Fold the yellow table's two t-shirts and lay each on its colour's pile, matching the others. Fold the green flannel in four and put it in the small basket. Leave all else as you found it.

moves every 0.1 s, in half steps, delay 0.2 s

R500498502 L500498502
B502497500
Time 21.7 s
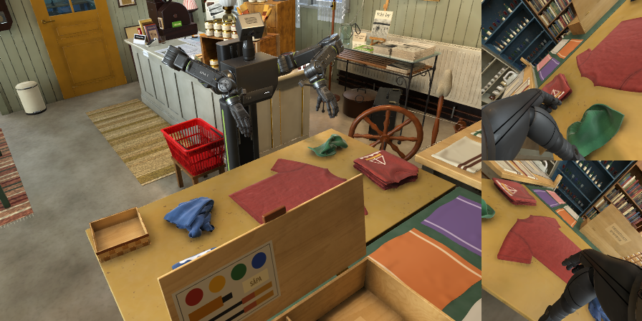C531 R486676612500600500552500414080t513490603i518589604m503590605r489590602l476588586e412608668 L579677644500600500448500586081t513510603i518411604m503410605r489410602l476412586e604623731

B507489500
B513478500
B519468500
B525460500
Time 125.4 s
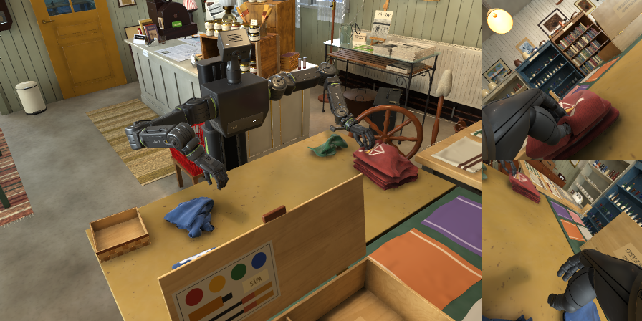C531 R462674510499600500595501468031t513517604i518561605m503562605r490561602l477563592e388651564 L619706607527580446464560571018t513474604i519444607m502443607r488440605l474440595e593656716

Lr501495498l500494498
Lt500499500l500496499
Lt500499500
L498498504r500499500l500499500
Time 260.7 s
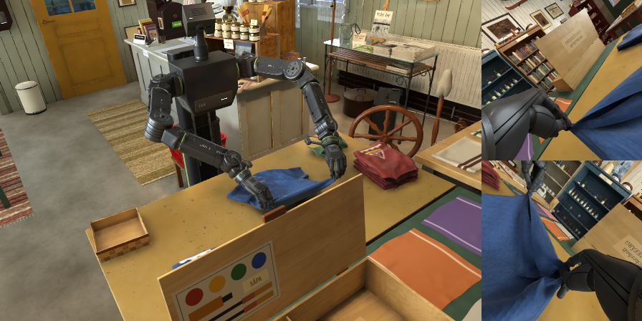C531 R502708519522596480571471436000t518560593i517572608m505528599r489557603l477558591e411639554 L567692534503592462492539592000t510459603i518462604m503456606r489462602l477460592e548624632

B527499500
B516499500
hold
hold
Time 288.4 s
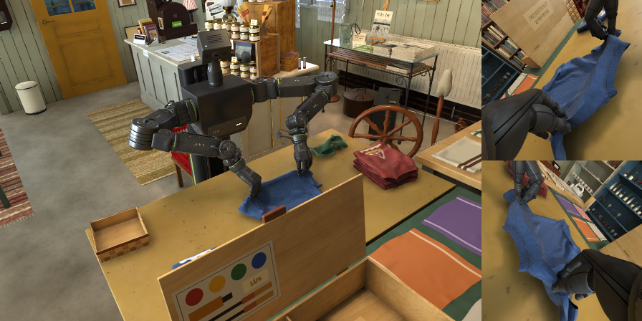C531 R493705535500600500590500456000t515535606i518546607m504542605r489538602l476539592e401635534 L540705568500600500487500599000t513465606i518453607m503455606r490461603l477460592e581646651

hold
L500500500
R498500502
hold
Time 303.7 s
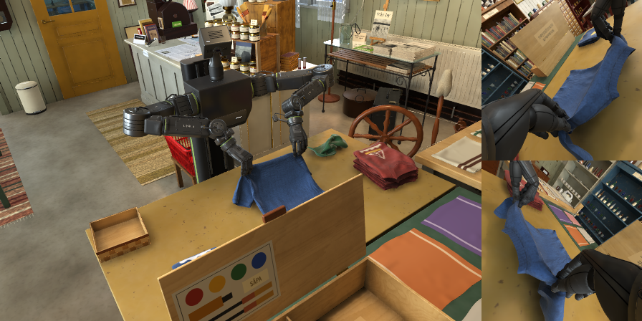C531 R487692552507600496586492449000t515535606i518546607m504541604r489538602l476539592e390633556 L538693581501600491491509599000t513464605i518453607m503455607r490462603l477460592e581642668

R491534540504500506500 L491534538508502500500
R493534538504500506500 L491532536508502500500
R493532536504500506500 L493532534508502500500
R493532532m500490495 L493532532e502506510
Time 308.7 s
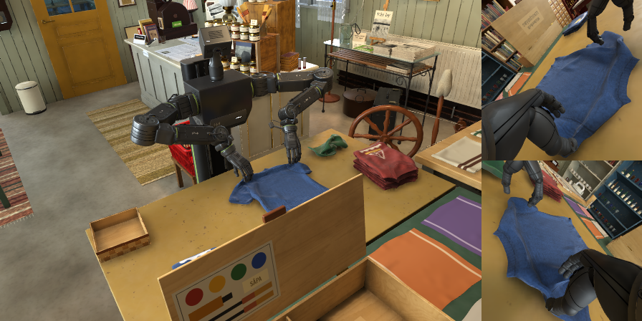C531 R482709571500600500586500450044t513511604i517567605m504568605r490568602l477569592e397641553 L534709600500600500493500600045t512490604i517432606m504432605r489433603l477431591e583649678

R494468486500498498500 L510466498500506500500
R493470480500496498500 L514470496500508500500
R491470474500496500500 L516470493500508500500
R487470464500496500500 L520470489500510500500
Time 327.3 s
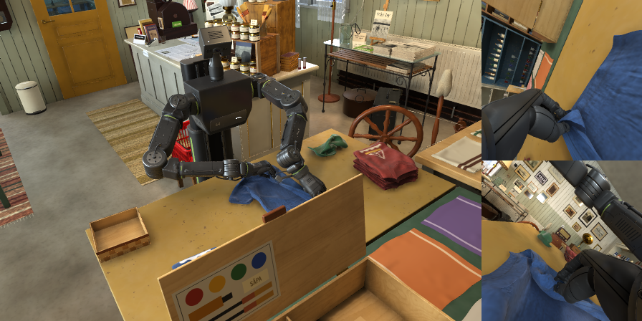C531 R510715576548585521578448535000t512535602i517546606m503547606r489549604l475550593e399679557 L551715529534592520449500586000t512465603i519453606m502452605r489453603l475450594e540651612

R494498498t500496500i500503500 L494496500t500504500i500495500m500497500l500497500
R494498500 L494496500
R494498500t500501500 L494498500i500501500
R496498500e498504502 L496498500e494514498
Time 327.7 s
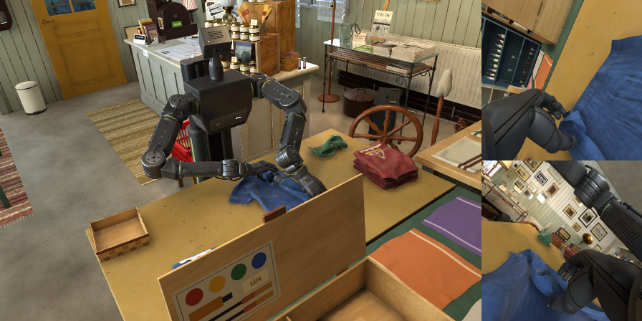C531 R509714575548585521578447535036t513514604i518564605m503563605r490563602l477565592e398679557 L550714528534592520449500586037t513485605i517436605m504436605r490437602l477435592e539651612

R498498500e500496498 L496498500e496514498
hold
R500498502
hold
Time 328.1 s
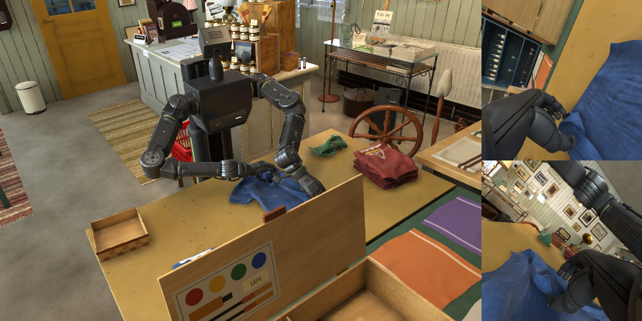C531 R508714575548585521578448535035t513515604i518563606m503564605r490563602l477565591e397679557 L549714528534592520449500586036t513485605i518437605m503436606r490436602l476434592e538652611

hold
R496484498498504506500t500495500i500506500m500505500r500506500l500504500 L498484502498502504500t500505500i500495500m500495500r500495500l500495500
R490470494496508510500t500493500i500507500m500507500r500507500l500507500 L494470502496504506500t500507500i500493500m500493500r500493500l501495500
R486460492494510514500r500506500 L492460502496504510500l501495500
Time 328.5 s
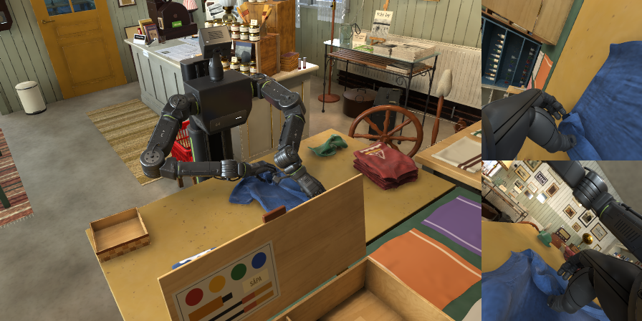C531 R508714575548585521578448535035t513515604i518563606m503564605r490563602l477565591e397678557 L549714528534592520449500586036t513485605i518437605m503436606r490436602l476434592e538652611

R486458490493510516500 L490458504494504510500
R484460485493512516500 L492460504494506510500
R485464483493514516500 L494466506496508510500
R481470479496516514500 L496470506496510510500
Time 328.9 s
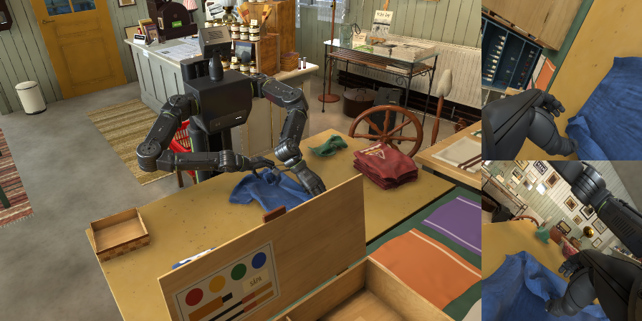C531 R505708572541590516584456531049t513509604i518570606m503570605r490571602l477572592e396669554 L547707527529594516451500587049t513491605i518430605m503430606r490430602l477428592e541648613

R479472477500520514500 L498472508498512510500
R477474471502522512500 L498474512498514510500
R477472467502524512500 L496474514498516510500
R477472463502526514500 L495474518498518510500
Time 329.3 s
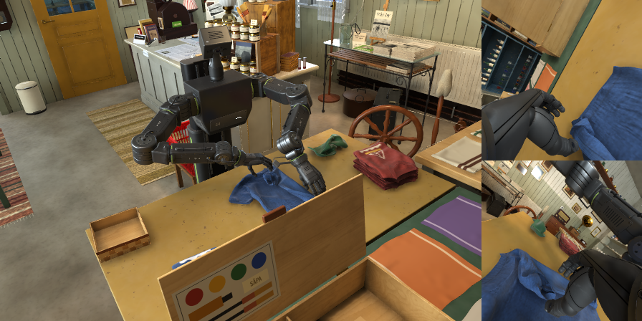C531 R502702568535593510591464522049t513509604i518570606m503570605r490571602l477572592e393660554 L546702528524596512457499590049t513492605i518430605m503429606r490429602l477428592e546645616

R475472459502528514500e486466504 L495474520498518510500
R475474455500528514500 L497474524498518510500e533486527
R474474451500528514500 L497474526498518510500e533486529
R474476445500528514500 L497474528498518510500e533486531
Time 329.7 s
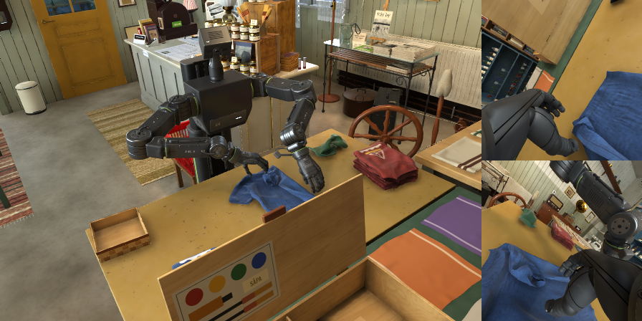C531 R497698560528596506596471507049t513508604i518570606m503570605r490571602l477572592e389655554 L545698531520598509467498594049t513492605i518430605m503429606r490429602l477428592e552643620

R474478441502528514500 L497478532498518510500e535490535
R474480437502528514500 L497480534498518510500
R476480437502528514500 L499480534498518510500
R476484437500528514500 L499482536498518510500
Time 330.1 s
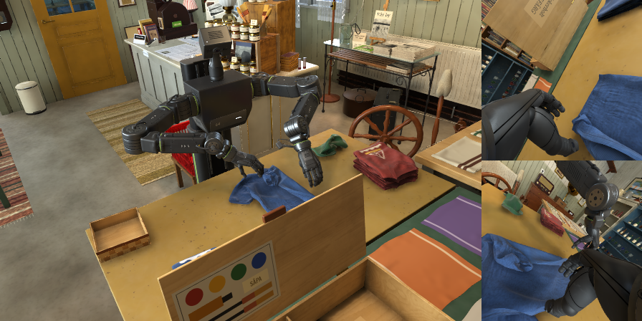C531 R492694550521598502597479490049t513508604i518570606m503570605r490571602l477572592e386650556 L545694535515599505478498598049t513492605i518430605m503429606r490429602l477428592e558640626

R476484435500526514500 L501486538498518510500
R476486435500524514500 L501488540498516510500
R478488435500524512500 L503490540500514510500
R480490437500522510500 L503492540500514510500
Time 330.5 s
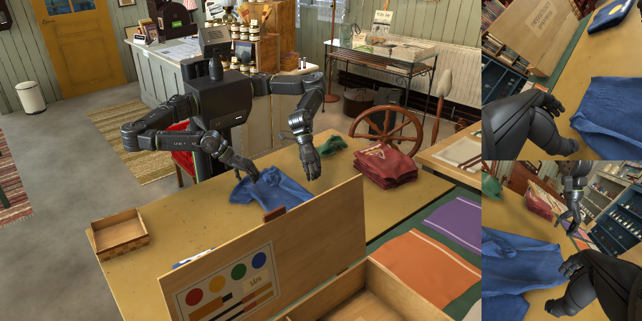C531 R487691538513599500596488473049t513508604i518570606m503570605r490571602l477572592e385648556 L544691541509600502489499599049t513492605i518430605m503429606r490429602l477428592e565639633

R480492439500522510500 L503492538500514508500
R480494441500520510500 L505494538500514508500
R482496443500518510500 L505496538498512506500
R482496445500518510500 L505498538498512506500
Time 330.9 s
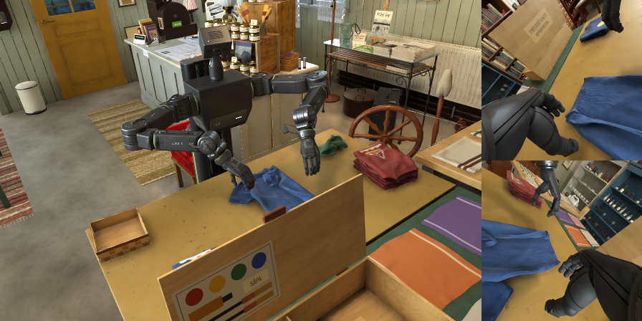C531 R483690526506600500592494460049t513508604i518570606m503570605r490571602l477572592e387646556 L545690548504600501498499600049t513492605i518430605m503429606r490429602l477428592e570640640

R484496449500516508500 L505498536500510506500
R489498466500512506500 L505498524
R495498484
hold
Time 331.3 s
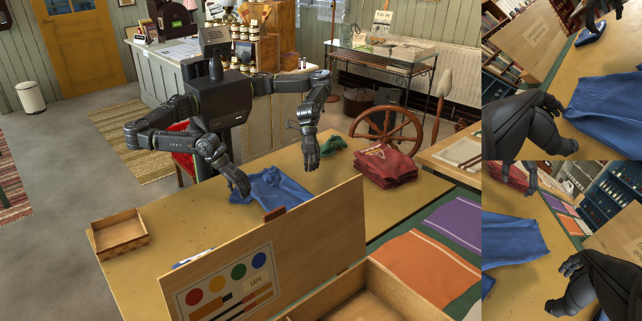C531 R480689516501600500587499451049t513508604i518570606m503570605r490571602l477572592e389645555 L546689554501600500505500600049t513492605i518430605m503429606r490429602l477428592e574641647

hold
L498498504
hold
hold
L508504490494506502500
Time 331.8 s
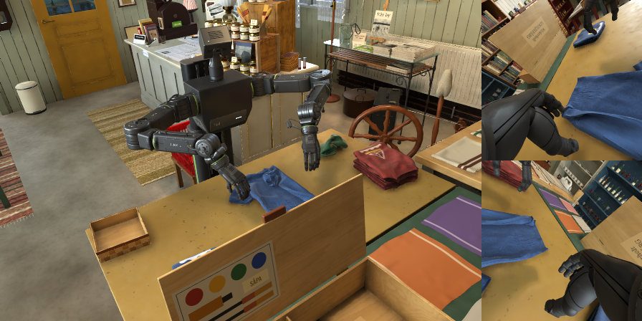C531 R479689515500600500586500449049t513508604i518570606m503570605r490571602l477572592e390645554 L546689555500600500505500600049t513492605i518430605m503429606r490429602l477428592e575641648

L517510477488510502500
L523516469486512504500e498520492
L523516467484512503500
L521516469484512503500
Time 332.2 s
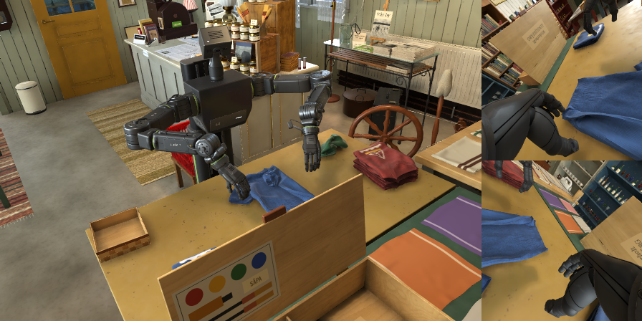C531 R479689515500600500586500449049t513508604i518570606m503570605r490571602l477572592e390645554 L547690553500600497508503600049t513492605i518430605m503429606r490429602l477428592e575643648

R498498502 L519518471484512503500
L519520471484512501500
L517522473484514501500
L515524474484514503500
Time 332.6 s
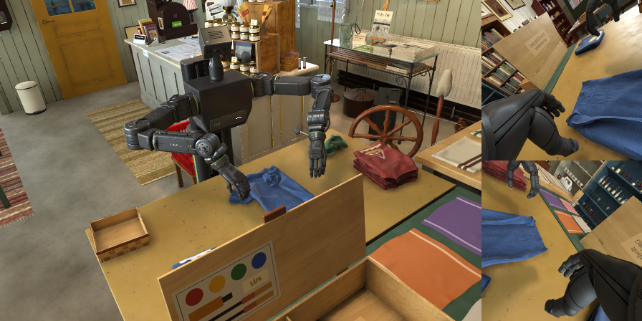C531 R479689515500600500586500449049t513508604i518570606m503570605r490571602l477572592e390645554 L550693547497599490515511598049t513492605i518430605m503429606r490429602l477428592e575647647

L515524476482514503500
L513526480482514503500
L511528482482514503500
L506530486482514503500
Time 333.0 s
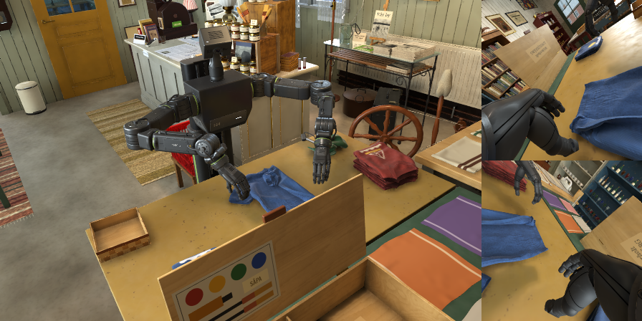C531 R479689515500600500586500449049t513508604i518570606m503570605r490571602l477572592e389645555 L553698541493598479524522595049t513492605i518430605m503429606r490429602l477428592e574654645

L502534490484512503500
L494540490488508502500
L488544490
L480544485
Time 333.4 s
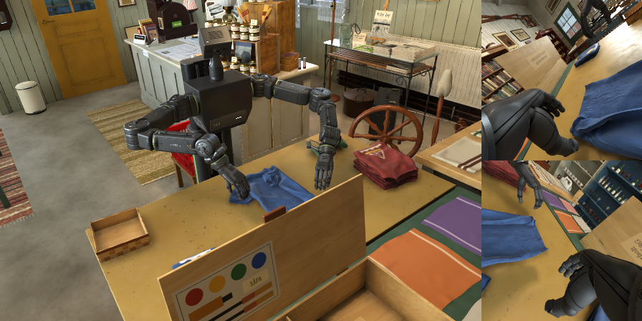C531 R479689515500600500586500449049t513508604i518570606m503570605r490571602l477572592e389645555 L555702537489595471531531590049t513492605i518430605m503429606r490429602l477428592e573662645

L475540483
L469526477e477512465
L463514473e475504461
L459504469500500500500e473496459
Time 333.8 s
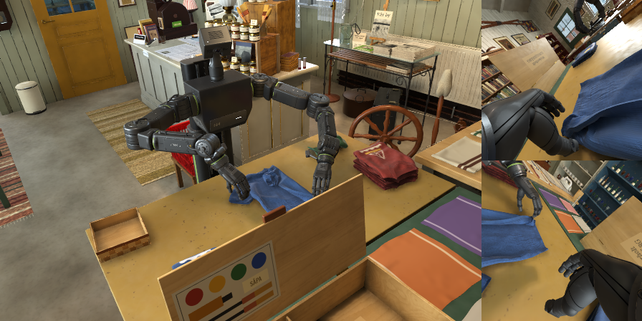C531 R479689515500600500586500449049t513508604i518570606m503570605r490571602l477572592e389645555 L552711534488594468533535588049t513492605i518430605m503429606r490429602l477428592e570668642

L455502466
L451500462
L449498460
L453496464
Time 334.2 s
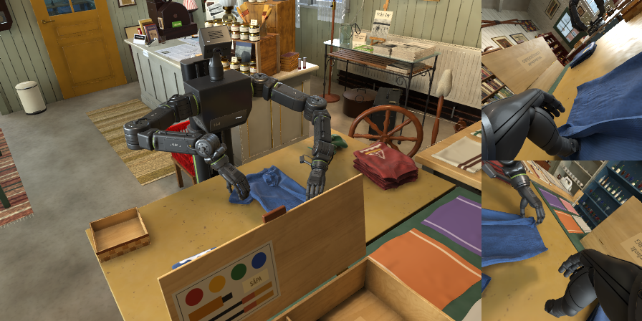C531 R479689515500600500586500449049t513508604i518570606m503570605r490571602l477572592e389645555 L545713528488594468533534588049t513492605i518430605m503429606r490429602l477428592e566668636

L459492471
L464474485
L470456499
L476444513e514452504
